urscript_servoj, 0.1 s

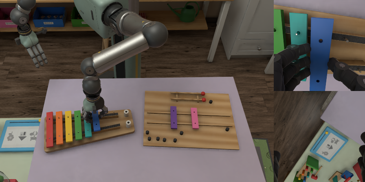R joints 131 3 -110 92 -71 41 88, 483 40 205, 0 0 -100, 0 100 0, 126, tips 0 -75 145, 23 74 147, 0 74 147, -23 74 147. L joints -11 119 3 115 -66 21 95, 421 472 93, 4 -2 -100, -87 48 -5, 25, tips 0 22 145, 23 -21 147, 0 -21 146, -23 -21 147. Torso joints 590. Base. Camera 734 1154 1210, -39 -48 -79, -78 63 1
servoj([2.2912, 0.0485, -1.9198, 1.6015, -1.2395, 0.7086, 1.5445]) # right
rq_move(0) # right
set_thumb([0.000, -0.075, 0.145]) # right
set_index([0.023, 0.074, 0.147]) # right
set_middle([0.000, 0.074, 0.147]) # right
set_ring([-0.023, 0.074, 0.147]) # right
servoj([-0.2002, 2.0761, 0.0527, 2.0116, -1.1455, 0.3606, 1.6604]) # left
rq_move(204) # left
set_thumb([0.000, 0.022, 0.145]) # left
set_index([0.023, -0.021, 0.147]) # left
set_middle([0.000, -0.021, 0.146]) # left
set_ring([-0.023, -0.021, 0.147]) # left
set_torso([0.590])
set_base([0.000, 0.000, 0.0000])

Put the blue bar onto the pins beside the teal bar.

servoj([-0.2001, 2.0719, 0.0480, 2.0115, -1.1435, 0.3554, 1.6573]) # left
rq_move(234) # left
set_thumb([0.000, 0.009, 0.140]) # left
set_index([0.023, -0.015, 0.145]) # left
set_middle([0.000, -0.014, 0.144]) # left
set_ring([-0.023, -0.013, 0.145]) # left
set_base([0.000, 0.000, -0.0003])
